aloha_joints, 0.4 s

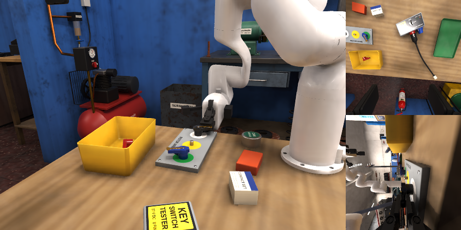R joints -46 45 -11 122 43 101 -86, 310 -426 35, 9 99 -8, -1 -8 -100, 9. L joints 34 11 8 85 -2 84 -138, 462 -17 339, 0 0 -100, 0 100 0, 89. Camera 227 232 290, 26 -91 -33, -96 -26 -3
[0.587, 0.190, 0.143, 1.490, -0.027, 1.463, -2.412, 1.00, -0.798, 0.778, -0.194, 2.123, 0.749, 1.765, -1.501, 0.10]

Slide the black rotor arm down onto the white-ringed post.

[0.587, 0.190, 0.143, 1.490, -0.027, 1.463, -2.412, 1.00, -0.799, 0.780, -0.194, 2.122, 0.748, 1.767, -1.502, 0.27]
